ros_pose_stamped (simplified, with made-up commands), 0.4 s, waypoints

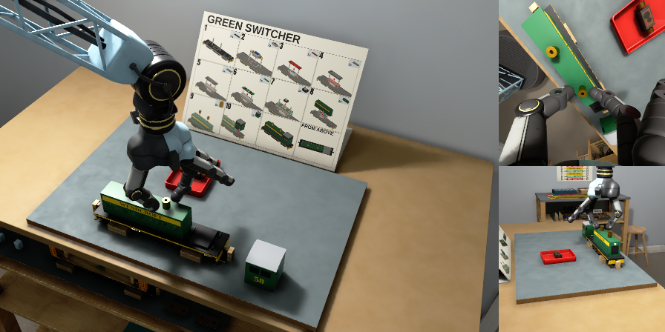R 479 -506 131, 0 -1 -100, 51 -86 1, 25, tips 0 -25 176, 30 124 158, 0 23 178, -30 124 157. Camera -246 -617 857, 75 -5 -66, -2 -100 5
pose: {position: {x: 0.4793, y: -0.5060, z: 0.1307}, orientation: {x: 0.965, y: 0.264, z: -0.001, w: 0.003}}
gripper: {position: 0.0250}
thumb: {thumb_x: 0.0000, thumb_y: -0.0254, thumb_z: 0.1758}
index: {index_x: 0.0303, index_y: 0.1236, index_z: 0.1581}
middle: {middle_x: 0.0000, middle_y: 0.0229, middle_z: 0.1782}
ring: {ring_x: -0.0303, ring_y: 0.1243, ring_z: 0.1572}

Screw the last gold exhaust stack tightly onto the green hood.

pose: {position: {x: 0.4787, y: -0.5061, z: 0.1312}, orientation: {x: 0.790, y: 0.613, z: -0.002, w: 0.004}}
gripper: {position: 0.0252}
thumb: {thumb_x: 0.0000, thumb_y: -0.0260, thumb_z: 0.1758}
index: {index_x: 0.0303, index_y: 0.1250, index_z: 0.1571}
middle: {middle_x: 0.0000, middle_y: 0.0230, middle_z: 0.1782}
ring: {ring_x: -0.0303, ring_y: 0.1243, ring_z: 0.1574}
